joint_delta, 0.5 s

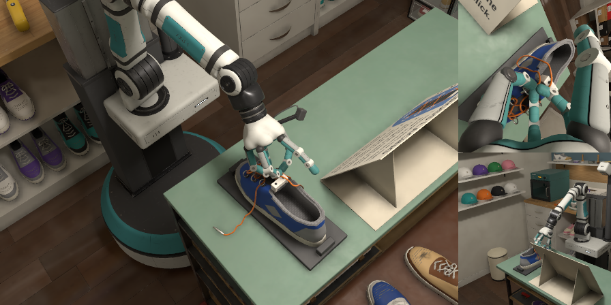R joints -7 -3 112 -18 33 109, 633 29 122, 63 -9 -77, -3 -100 9, 3, tips 0 -8 133, 93 -31 143, 6 7 134, -7 7 134, -94 -31 143. Torso joints 455. Base. Camera 1087 -420 1114, -48 33 -81, 66 75 -8

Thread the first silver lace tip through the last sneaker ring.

R454545443383620606497t500504497i500500500m496496497r504496497l500500500 B500500500
